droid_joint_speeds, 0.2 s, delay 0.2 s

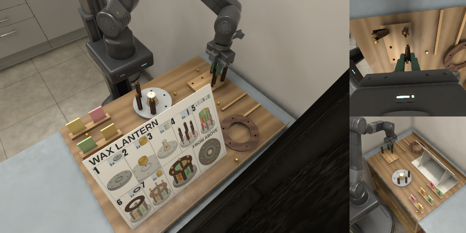R joints -31 38 83 0 59 -59, 531 208 129, 0 0 -100, 100 0 0, 15. Torso joints 462. Base. Camera 944 -339 760, -44 35 -83, 61 79 1

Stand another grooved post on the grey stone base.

[0.29, -0.38, 0.56, 0.01, -0.20, 0.16, 0.93, 0.000, 0.000, 0.000, 0.00]
